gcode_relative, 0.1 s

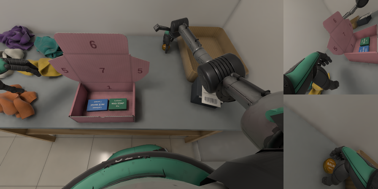R 725 -310 794, 0 0 -100, 98 -21 0, 75, tips 15 1 124, 21 92 125, 4 91 125, -13 92 121, -27 93 108. L 451 333 934, 19 -27 -94, -55 77 -33, 67, tips 15 -6 124, 21 -88 125, 4 -88 125, -12 -88 122, -27 -90 109. Base. Camera 121 -15 1284, 49 -12 -86, -20 -98 2

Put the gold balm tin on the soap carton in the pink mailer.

T1 G91 G1 X0.0 Y0.2 Z0.3 A0.0 B0.0 C0.0 S56.7
T1 M100 (thumb) 0.0 4.8 0.0
T1 M100 (index) 0.0 -5.1 0.0
T1 M100 (middle) -0.3 -4.6 -0.1
T1 M100 (ring) 0.0 -5.2 0.0
T1 M100 (little) 0.5 -5.5 0.2
